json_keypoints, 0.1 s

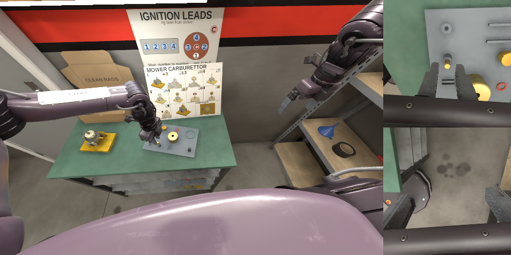R 390 -475 267, 0 0 -100, 0 -100 0, 110. L 467 102 74, 0 0 -100, 89 -46 0, 24. Base. Camera 127 -16 630, 56 -10 -82, -18 -98 0
{"right": {"points": [390.1, -474.8, 386.8, 389.9, -409.5, 267.0, 389.8, -539.5, 266.7]}, "left": {"points": [467.3, 101.5, 193.7, 486.5, 91.6, 73.7, 447.6, 111.7, 73.8]}, "base": [0.0, 0.0, 0.000]}

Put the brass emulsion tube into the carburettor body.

{"right": {"points": [390.0, -474.6, 386.8, 389.9, -409.4, 266.9, 389.8, -539.4, 266.7]}, "left": {"points": [466.8, 97.1, 192.6, 485.9, 87.4, 72.6, 447.0, 107.3, 72.7]}, "base": [0.0, 0.1, 0.000]}
